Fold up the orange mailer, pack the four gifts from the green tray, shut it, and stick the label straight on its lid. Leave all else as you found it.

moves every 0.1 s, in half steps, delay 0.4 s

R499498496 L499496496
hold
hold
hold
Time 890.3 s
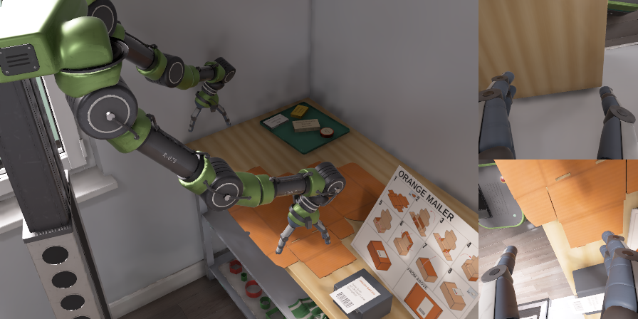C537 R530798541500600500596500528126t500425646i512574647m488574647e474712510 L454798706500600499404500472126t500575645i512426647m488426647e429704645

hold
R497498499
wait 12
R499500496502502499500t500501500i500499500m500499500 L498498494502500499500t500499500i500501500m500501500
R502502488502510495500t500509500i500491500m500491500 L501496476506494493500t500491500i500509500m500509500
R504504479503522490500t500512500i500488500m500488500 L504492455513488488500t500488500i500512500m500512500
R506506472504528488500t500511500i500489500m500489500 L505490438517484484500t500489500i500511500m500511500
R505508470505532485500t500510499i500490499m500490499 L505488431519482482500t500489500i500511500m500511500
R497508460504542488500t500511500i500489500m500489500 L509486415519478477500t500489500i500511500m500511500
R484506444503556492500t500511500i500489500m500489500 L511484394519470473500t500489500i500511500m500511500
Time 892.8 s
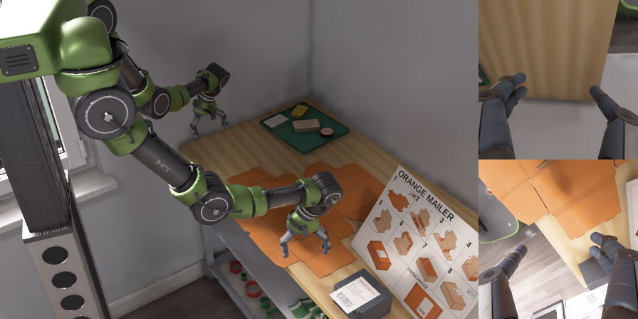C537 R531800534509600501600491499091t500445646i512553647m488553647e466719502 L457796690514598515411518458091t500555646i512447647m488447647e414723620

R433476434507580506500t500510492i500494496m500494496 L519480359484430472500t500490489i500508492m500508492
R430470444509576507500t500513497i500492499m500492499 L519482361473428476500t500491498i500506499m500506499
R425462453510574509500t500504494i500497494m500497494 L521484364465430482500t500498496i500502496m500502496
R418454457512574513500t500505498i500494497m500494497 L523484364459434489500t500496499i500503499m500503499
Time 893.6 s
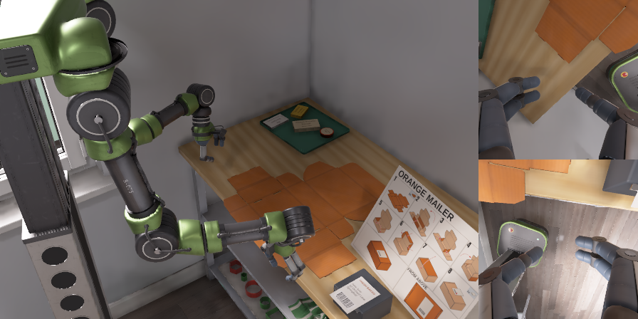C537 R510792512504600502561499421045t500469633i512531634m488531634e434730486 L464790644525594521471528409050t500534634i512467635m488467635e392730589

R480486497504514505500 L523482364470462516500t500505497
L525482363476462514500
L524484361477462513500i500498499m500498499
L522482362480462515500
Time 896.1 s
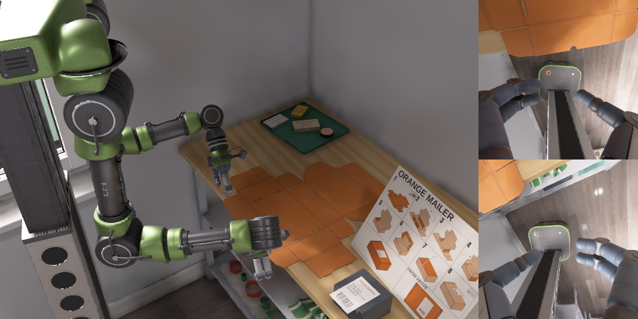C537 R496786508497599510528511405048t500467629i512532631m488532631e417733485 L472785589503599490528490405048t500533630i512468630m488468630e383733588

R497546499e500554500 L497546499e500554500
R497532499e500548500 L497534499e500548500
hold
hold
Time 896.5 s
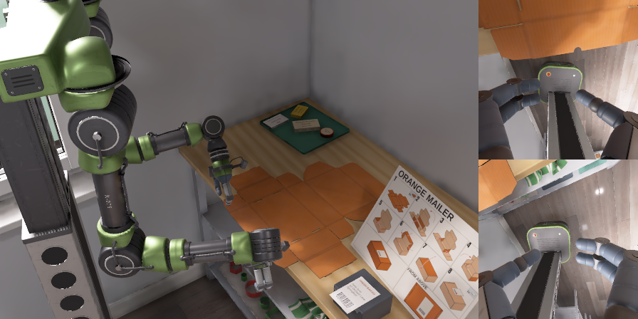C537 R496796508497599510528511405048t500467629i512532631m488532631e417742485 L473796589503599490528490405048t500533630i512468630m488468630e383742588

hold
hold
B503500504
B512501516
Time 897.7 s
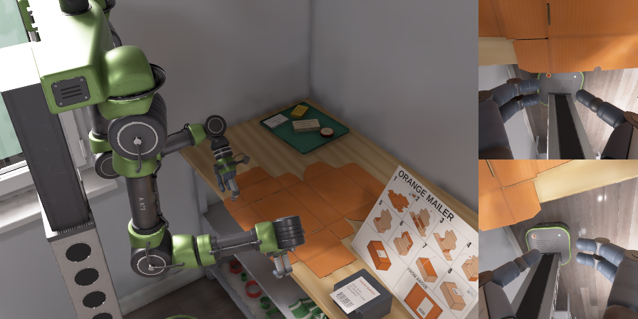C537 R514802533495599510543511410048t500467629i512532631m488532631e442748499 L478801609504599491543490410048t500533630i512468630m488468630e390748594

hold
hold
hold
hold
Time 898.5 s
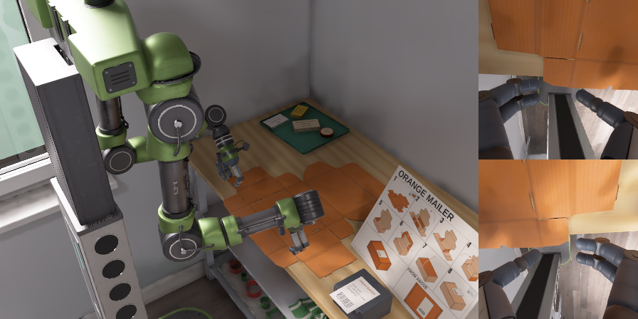C537 R521801547495599509551511414048t500467629i512532631m488532631e449748505 L478801619505599491551490414048t500533630i512468630m488468630e392748597

R487576505500502500500 L491576510500502500500
R488602507 L492602512
R493600505 L495600509
R496578501 L495578504
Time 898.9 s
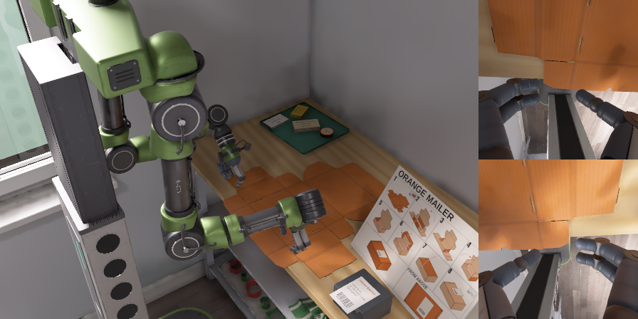C537 R521802547495599509551511414048t500467629i512532631m488532631e449748505 L478802620505599491551490414048t500533630i512468630m488468630e392748597

R496552500 L496552500
R497526497 L497526497
hold
hold
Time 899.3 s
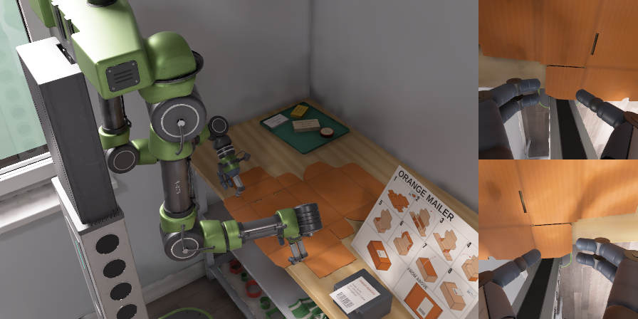C537 R520818548494599509550511414048t500467629i512532631m488532631e450748505 L477818621505599491550490414048t500533630i512468630m488468630e394748598

L497502499
Li500500501m500500501
Ri500501501m500501501
R496500506 L501502493
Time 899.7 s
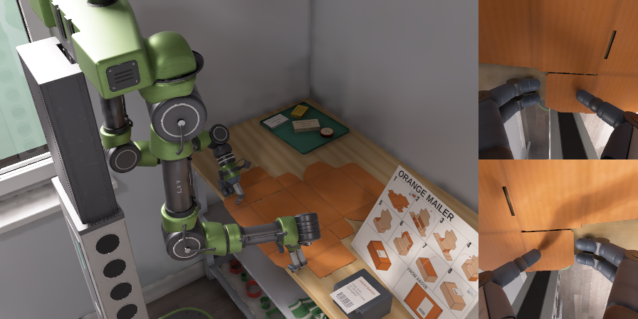C537 R519822548495599509550511414048t500467629i512531630m488531630e450748505 L477822621505599491550490414048t500533630i512468630m488468630e394748598

R493500514500500500500 L507500484i500499501
R487500522m500501501 L506500487m500499501
R484500530i500501501m500501501 L497500503i500499501
R479500534 L487500520
R475500540 L479500532i500500501m500500501
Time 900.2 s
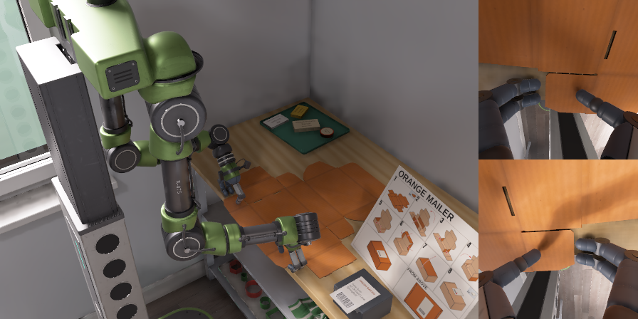C537 R519822549495599509550510414048t500467629i512532630m488532630e450748505 L478822621505600491550490414048t500533630i512468630m488468630e394748598

R473500541i500497500m500497500 L476500536
R473500541 L476500538i500501501m500501501
R477500533i500496500m500496500 L480502530
R483502522i500496500m500495500 L488502518
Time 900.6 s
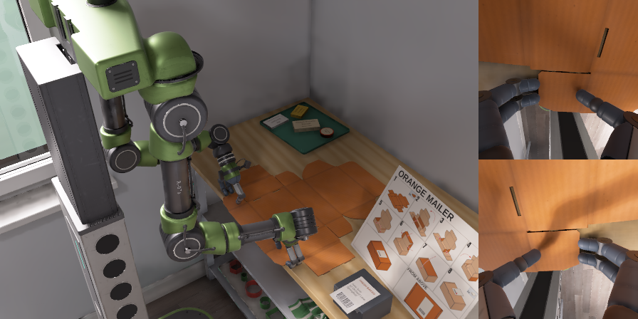C537 R517822554495600508550510414051t500467629i512535631m488535631e450748504 L476822623505600491550490414049t500533630i512467631m488467631e394748598

Ri500495500 Lm500502500
Rm500494500 Li500502500
Ri500494500
Rm500494500
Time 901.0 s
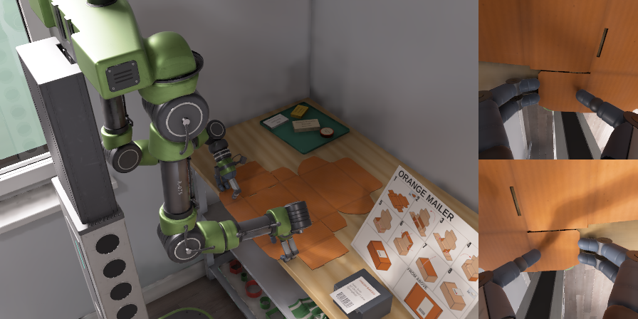C537 R513822559495600508550510414051t500467629i512535631m488535631e449748503 L473822629505599491550490414049t500533630i512467631m488467631e395748598

Ri500494499m500493499
R497504503i500493499 L501502497m500503500
Rm500493499 L503502497i500503500
R497498503i500493499m500493499 L505498496
R496490506 L505490496
R496478506i500493499m500493499 L504478494i500504499m500504499
R495466509 L503468492
R490456513 L505456485i500506498m500506498
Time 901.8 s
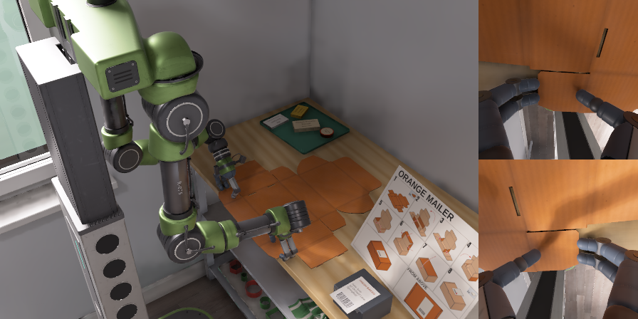C537 R513822560495600509550510414049t500467629i512533631m488533631e449748503 L473822629505600492550490414050t500533630i512466631m488466631e395748598

R484448519i500493498m500493498 L509448475i500507498m500507498
R478444530503500501500 L516444464497500497500m500508497
R471446542505500502500i500492498m500492498 L523446454494502496500i500509497m500510497
R467454552509500505500 L527454444491502495500i500511497m500511497
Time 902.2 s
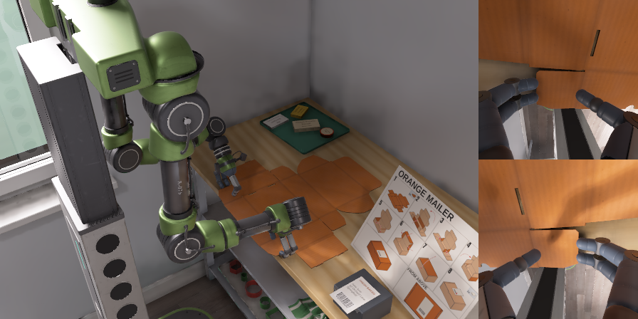C537 R513817561495599509550510414049t500467629i512533631m488533631e448748503 L474817629505600492550490414052t500533630i512464632m488464632e394748597

R461466559512500508500 L532468435486500493500m500511498
R461488563518500512500 L535488432481500490500i500509499m500510499
R461508563526500516500 L535508432473500487500m500506501
R463526558534500521500i500501503m500501503 L532528440465500482500i500501503m500501503
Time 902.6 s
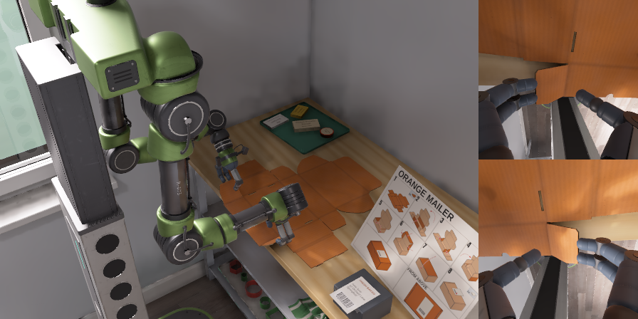C537 R510807566495599510550511414048t500467629i512532630m488532629e448748502 L477807623506599491549489414050t500533630i512466629m488466629e393748597

R468542549540500525500i500505504m500505504 L527542448459500478500i500496505m500496505
R476552536540500525500i500509505m500509505 L521548461458500476500i500493504m500494504
R484546526539500521500i500507502m500507502 L515546472463500478500i500493502m500494503
R489542515528500515500i500506502 L508542482474500483500i500493501m500494501
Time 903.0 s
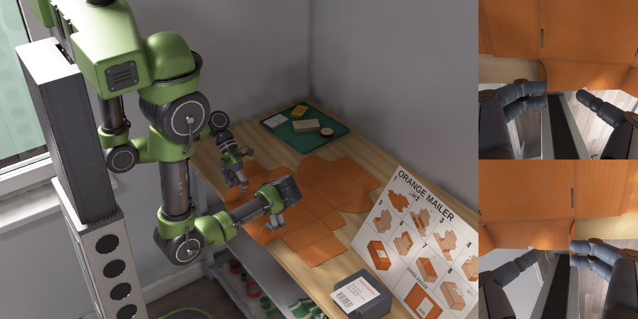C537 R504806577488597522548525416038t500467629i512521626m488521626e448748501 L483806612513597479548475416039t500533630i512477627m488477627e393748598

R491534510516500509500i500505501 L503534486485500489500m500495501
R494522507508500503500i500504501m500502500 L501522493m500495500
Ri500504501 L500510496497500499500
L499504498m500497500
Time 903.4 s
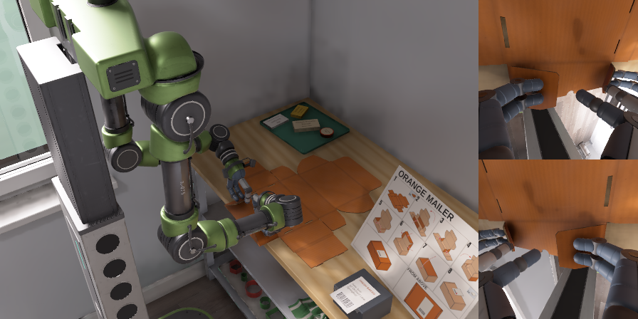C537 R500814583476588542544548424046t500467629i512530631m488530631e451748503 L487814606524588458544452424046t500533630i512470631m488471631e396749599

Ri500503501
hold
Lm500497501
hold
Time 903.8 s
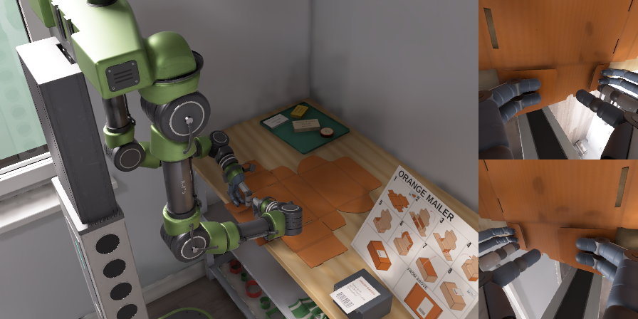C537 R500817584475586545543551426048t500467629i512532631m488532631e452748504 L487816605526586456543449425048t500533630i512468630m488469630e397749600

Ri500503501 Lm500496501
hold
hold
hold
hold
Li500499502
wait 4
R499496498i500502500 L499498498
R503472492497500499500 L495474504503500501500i500498502m500497502
R507442486491500495500 L491444510509500505500i500498501
R510416481480500489500 L488416518520500511500m500499501
R515408479472500483500i500499500 L491406525528500517500m500502499
R541428484469500482500 L509426544531500518500i500501499m500503499
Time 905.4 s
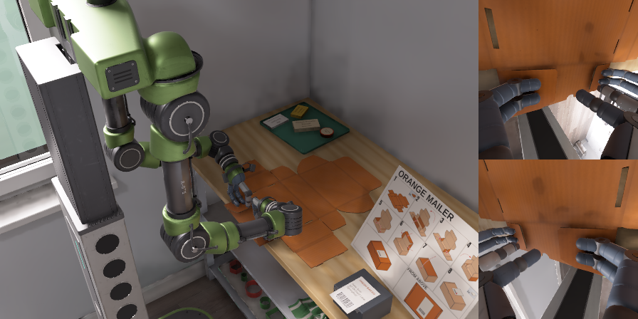C537 R500816584475586544543551426049t500467629i512533631m488532631e451749504 L487816605526586456543449425049t500533630i512468631m488467631e396749599

R575458494472500483500i500498500 L532458569528500517500
R609494504476500488500 L559494593522500513500
R631516510481500490500 L574518608517500510500
R643528514484500491500 L581528616514500509500
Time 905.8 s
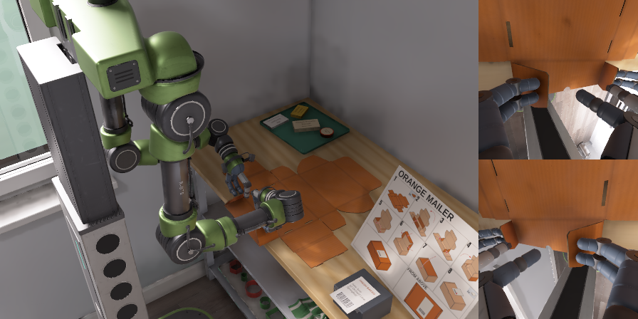C537 R502803580481592534546539420049t500467629i512534631m488532631e449748502 L486803609520592467546461420050t500533630i512466632m488466632e394748598

R645532513486500493500 L584532619514500507500
R643532512488500492500 L582530618514500507500
R642532510487500490500 L581532616516500507500
R634534511487500490500 L577534611516500507500
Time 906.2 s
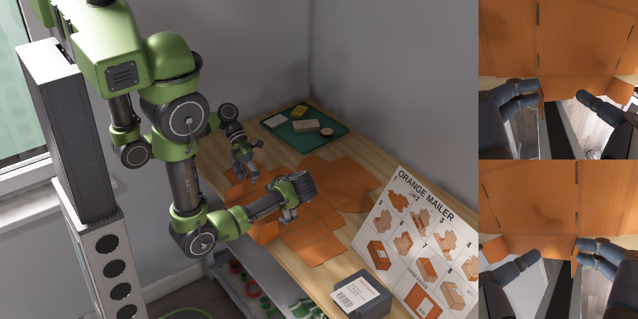C537 R521802581488597521549525416048t500467629i512532631m488532631e464748511 L495803625512597478548475416049t500533630i512467631m488468631e409748607

R620536510488500492500 L568538600513500506500
R585548507 L548546571
R549554504496500495500 L527552541505500502500
R517542500 L509542516
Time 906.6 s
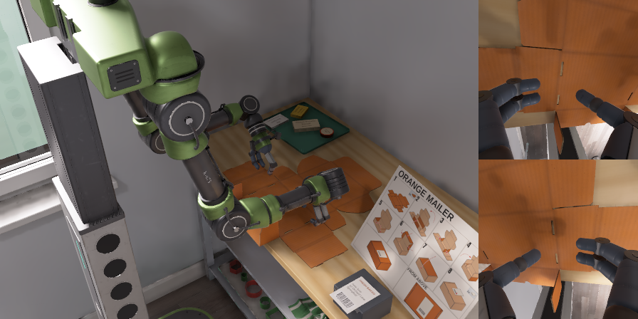C537 R545809583492599514550516415048t500467629i512532631m488532631e485743522 L510809645508599486549484414049t500533630i512467631m488468631e428743621

R504520499
hold
hold
hold
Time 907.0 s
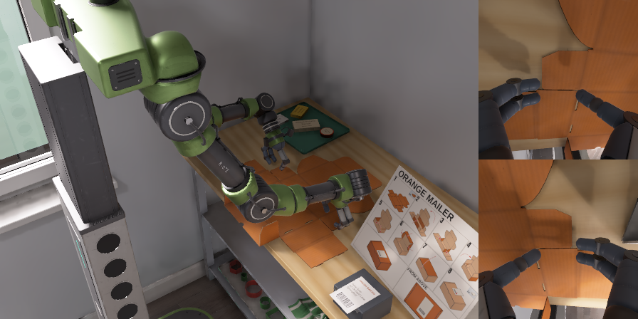C537 R560817584494599509550511414048t500467629i512532631m488532631e498737527 L518817657505599490549489414049t500533630i512467631m488468631e440736630

hold
hold
hold
L497496497
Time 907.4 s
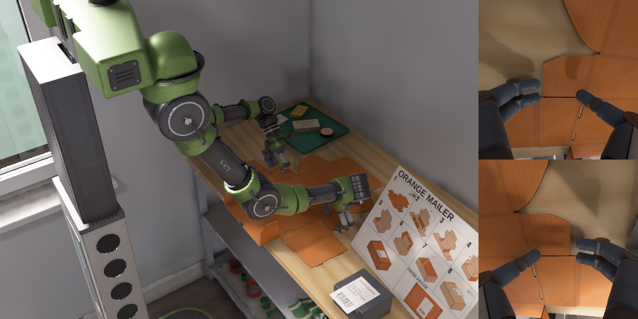C537 R560819584495599509550511414048t500467629i512532631m488532631e498737527 L518819657505599491549489414049t500533630i512467631m488468631e440736630

hold
hold
hold
R499512503 L500514504502498499500
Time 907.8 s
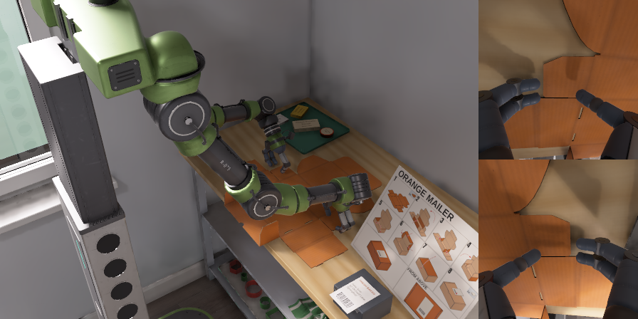C537 R560819584495599509550511414048t500467629i512532631m488532631e498737527 L518819657505599491549489414049t500533630i512467631m488468631e440736630

R499524507 L502526506
R495524515 L506526498
R491512521 L509514486
R490496517 L509498484
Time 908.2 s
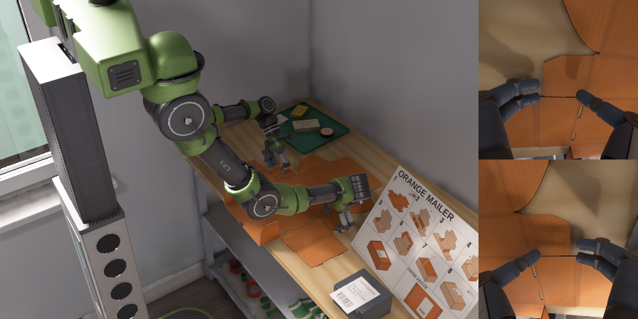C537 R560819584495599509550511414048t500467629i512532631m488532631e498737527 L518819657505599491550490414049t500533630i512467631m488468631e440736630

R491486510 L503490486
R493476505m500499500 L503478490i500501500m500501500
R493466505500500500500m500498499 L503468490
R491456510i500497499m500497499 L505454485i500503499m500503499
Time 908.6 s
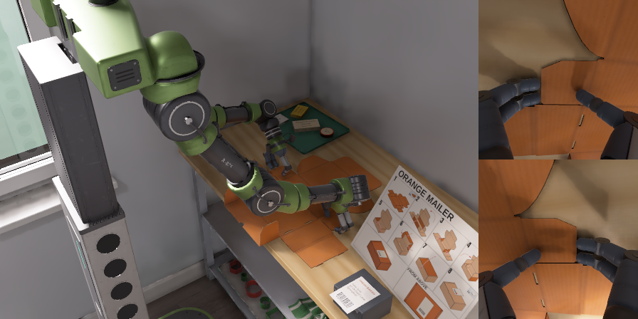C537 R559822587495599509550510414049t500467629i512533631m488533631e500736529 L519822657505600492550490414049t500533630i512467631m488467631e442734631

R486448519i500496499m500496499 L507448475i500504499m500504499
R480444530503500501500i500495499m500495499 L516442465497500499500m500505499
R473444541503500503500 L521444455495500498500i500506499m500506499
R466454550507500506500i500493499m500493499 L527454444491500495500m500507499
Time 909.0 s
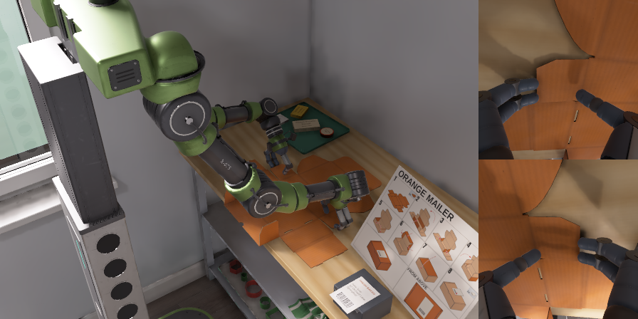C537 R559817588495599509550510414051t500467629i512535631m488535631e497737528 L520818656505600492550490414051t500533630i512465631m488465631e440736629

R463466558512498508500 L533466437486500493500i500508499m500508499
R460486561518498512500i500493499m500492499 L535488432481502490500i500508499m500509499
R460508561526498516500i500494500 L535510432473502487500
R463530558532500520500 L533532437467500481500
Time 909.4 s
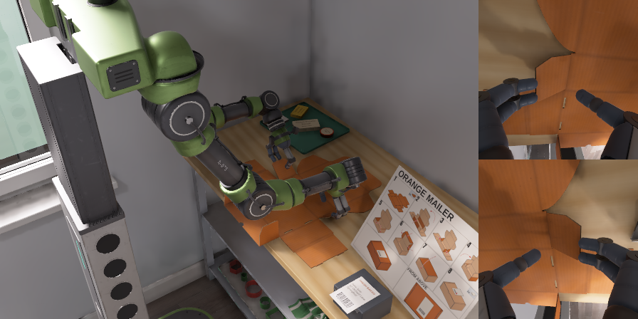C537 R556807593495599510550512414051t500467629i512535631m488535630e494738529 L523807650507599491550489414052t500533630i512465631m488464631e439737626

R468546549539500523500i500502503m500502503 L528548446461500477500i500497504m500498504
R476556536540500525500i500507505m500507505 L520554459458500476500i500494504m500495504
R484546526539500521500i500505503m500505502 L515544472462500476500i500495502m500495503
R486538514528502515500i500505502m500504501 L505538481474500483500i500496500m500495502
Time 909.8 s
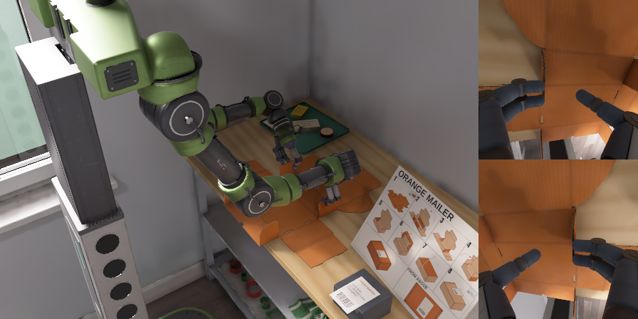C537 R549805604488597522549525417040t500467629i512523626m488523626e494737531 L529806639513597479549475416041t500533630i512476627m488476627e441737625

R488530507516502509500i500504501m500503500 L501530487485500489500m500495501
R493518503i500504501 L499518492
L498508494497500499500m500496500
Ri500503500
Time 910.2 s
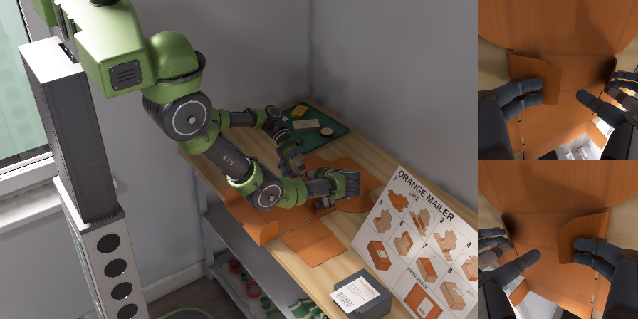C537 R546814610476588542545548425046t500467629i512530631m488530631e502733534 L533815634524588458544452424046t500533630i512469631m488471631e447732630

hold
Li500499501
Lm500495502
hold
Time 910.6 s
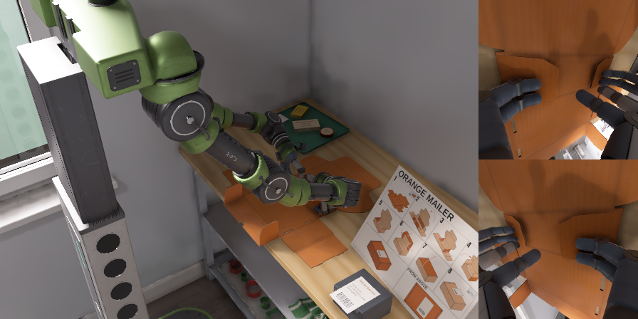C537 R545817611475586544543551426048t500467629i512531631m488532631e505731536 L533817633526586456543449426047t500533630i512469630m488469630e451728633

hold
Li500498502
R499496498i500503501 L497500497m500494502
R501476493497500499500 L494480502503500501500
R504452488495500498500 L490454506505500502500
R506428483486500493500 L486428512514500507500
R506410478477500486500 L483408516522500513500i500501499
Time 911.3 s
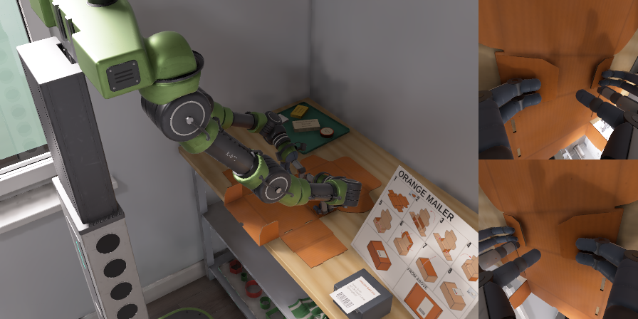C537 R545817611475586544543551426048t500467629i512532631m488532631e505731536 L534817633526586456543449425047t500533630i512469630m488469630e451728633

R505414459471500481500i500499499 L467412524530500516500m500501500
R504434434467500481500i500498499 L443432536532500520500m500503499
R504464402469500482500 L417462551531500518500m500504499
R503486378472500483500i500498500 L395486561526500517500
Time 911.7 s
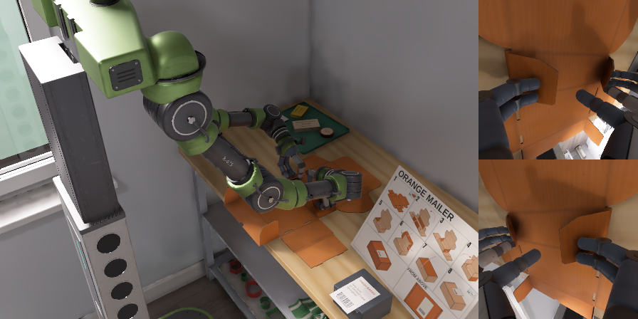C537 R547807608478590538545544422049t500467629i512535631m488532631e496737531 L532807635522590463545457422051t500533630i512467632m488464632e441736627

R499506364475500486500 L381506567523500514500m500502499
R497520359480500489500 L376518567520500511500
R497534359484500493500 L376532567514500509500
R500546360490500496500 L379546568509500507500
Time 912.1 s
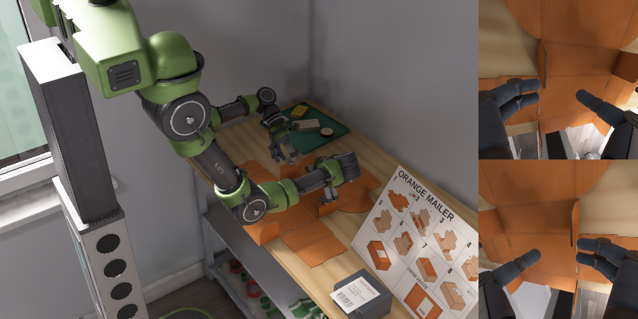C537 R548799594488597521549524416049t500467629i512533631m488532631e488742524 L520799643513597480549476416049t500533630i512468631m488467631e432741622

R502554370492500497500 L386556565507500506500
R502560383 L396562559506500504500
R499564412495498498500 L423564544
R500568446 L452568526503500503500
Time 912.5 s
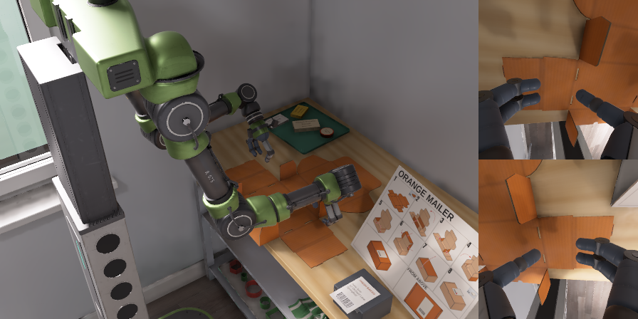C537 R548804570494599512550514414048t500467629i512532631m488532631e480745516 L499804655508599489550486414048t500533630i512468631m488468631e421745620

R498556475 L477554512
R499534492 L491532504
hold
hold
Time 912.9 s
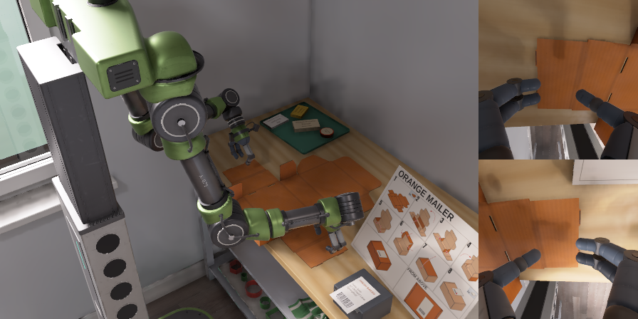C537 R548814553495599510550511414048t500467629i512532631m488532631e478746512 L485815663506599491550489414048t500533630i512468631m488468631e416746620

hold
hold
hold
hold
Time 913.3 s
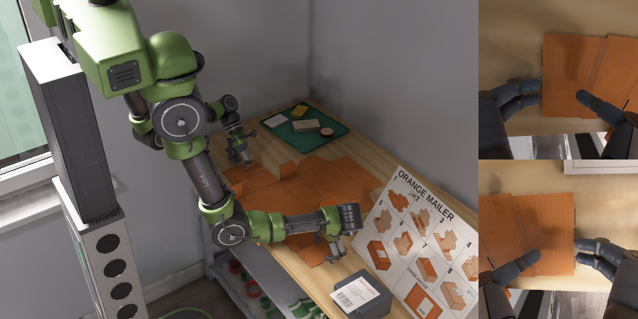C537 R549819553495599509550510414048t500467629i512532631m488532631e478746512 L484819664505599491550490414048t500533630i512468631m488468631e417746620

hold
R500498500
R500498500
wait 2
R500514500 L497514499
R498526501 L499526498
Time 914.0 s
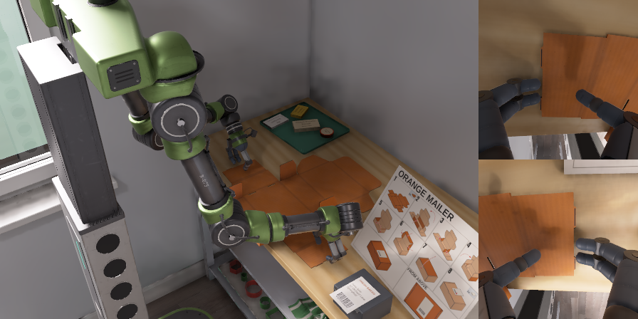C537 R549819553495599509550510414048t500467629i512532631m488532631e478746512 L484819664505599492550490414048t500533630i512468631m488468631e417746620

R495524509 L503526492
R491512514 L507514484
R490496513 L507498484
R492488507 L502490488
R493480505 L501482491
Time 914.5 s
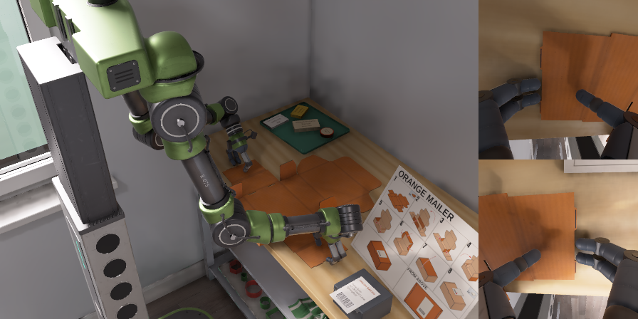C537 R549822553495599509550510414048t500467629i512532631m488532631e479746513 L484822664505599491550490414048t500533630i512468630m488468630e417745621

R495470504503500501500m500497499 L501472491497500499500i500503500m500504500
R492458507503500503500i500495499m500496499 L504458488497500497500i500504499
R488450513506500504500m500495498 L506448483494500496500i500505499m500506499
R481442523509500505500i500494498m500494498 L512442476491500495500i500506499m500507499
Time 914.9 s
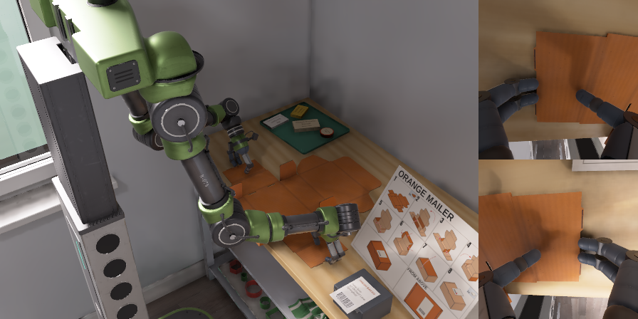C537 R548821555495600509550510414051t500467629i512535632m488535631e478746513 L485821662505600492550490414051t500533630i512465631m488465631e417746620

R476440531514500507500i500493498m500493498 L517440467486500493500i500507498m500508498
R471444542517500510500i500492498m500492498 L523444456483500490500i500508498m500509498
R468450549520500513500i500491498m500491498 L528450446480500489500i500509498m500510498
R462460556523498514500m500491499 L533460437478502487500i500509498
